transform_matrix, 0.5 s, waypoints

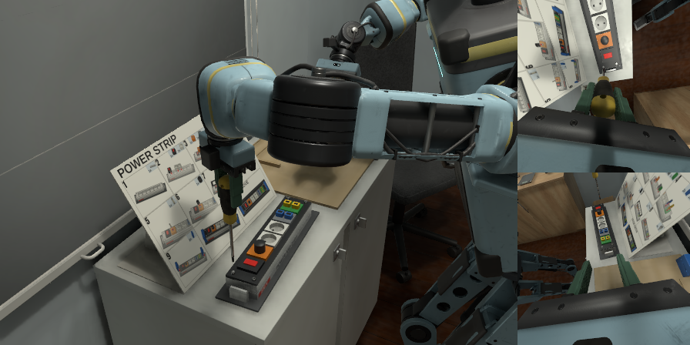R 359 -271 250, 21 76 -62, 96 -27 0, 46. L 498 173 242, 0 -1 -100, -76 64 0, 33. Base. Camera 270 922 753, 19 -84 -51, -98 -21 -2
right matrix: 0.162 0.963 0.213 0.359 0.594 -0.268 0.758 -0.271 0.788 0.004 -0.616 0.250; gripper: 0.046
left matrix: -0.645 -0.764 -0.001 0.498 -0.764 0.645 -0.009 0.173 0.007 -0.005 -1.000 0.242; gripper: 0.033
base: 0.000 0.000 0.000

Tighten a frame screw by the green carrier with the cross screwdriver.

right matrix: 0.163 0.963 0.213 0.359 0.594 -0.268 0.758 -0.271 0.788 0.003 -0.616 0.250
left matrix: -0.227 -0.974 0.001 0.456 -0.974 0.227 -0.008 -0.007 0.008 -0.003 -1.000 0.255; gripper: 0.000
